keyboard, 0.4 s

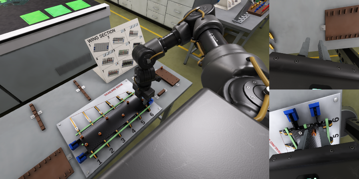R 44 604 393, 0 100 0, 68 0 -73, 28. L -550 546 -109, 0 100 0, 93 0 38, 26. Base. Camera 1519, 0 79 61, 100 0 0

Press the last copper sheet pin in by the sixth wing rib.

R> d7 r26 w15
